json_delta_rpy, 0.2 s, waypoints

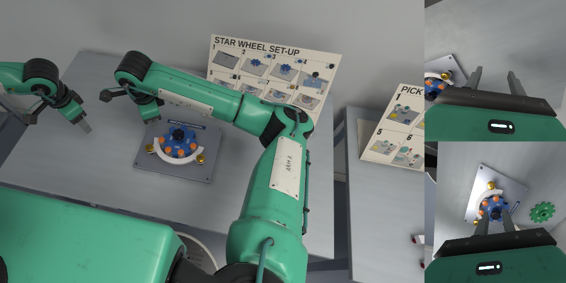R 485 58 185, 1 -1 -100, 83 56 1, 30. L 447 297 147, 0 0 -100, 46 89 0, 60. Base. Camera 116 -201 825, 46 10 -88, 22 -98 1

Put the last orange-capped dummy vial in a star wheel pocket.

{"right": {"position": {"x": -29.8, "y": -2.4, "z": 34.1}, "rotation": {"roll": 0.0, "pitch": 0.1, "yaw": 8.5}, "grip": 0.55}, "left": {"position": {"x": -0.2, "y": -0.3, "z": 0.3}}, "base": {"forward": 0.1, "left": 0.0, "turn_left": 0.0}}
